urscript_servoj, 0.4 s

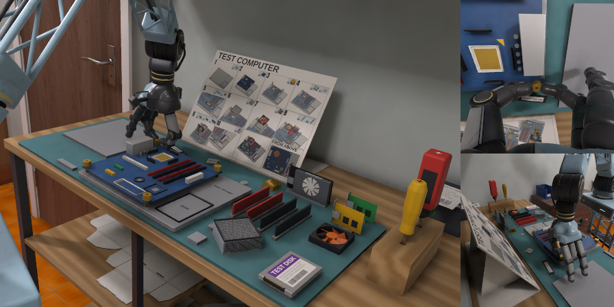R joints -23 38 18 95 -10 47 -55, 631 434 42, -1 7 -100, -16 98 7, 12, tips 0 -20 158, 30 98 176, 0 15 161, -30 95 176. Torso joints 464. Base. Camera 79 -598 514, 57 72 -39, 80 -59 8
servoj([-0.4030, 0.6719, 0.3141, 1.6529, -0.1788, 0.8161, -0.9637])
rq_move(235)
set_thumb([0.000, -0.020, 0.158])
set_index([0.030, 0.098, 0.176])
set_middle([0.000, 0.015, 0.161])
set_ring([-0.030, 0.095, 0.176])
set_torso([0.464])
set_base([0.000, 0.000, 0.0000])

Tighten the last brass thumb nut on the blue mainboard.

servoj([-0.4018, 0.6702, 0.3173, 1.6555, -0.1798, 0.8173, -0.9713])
rq_move(228)
set_thumb([0.000, -0.023, 0.157])
set_middle([0.000, 0.018, 0.159])
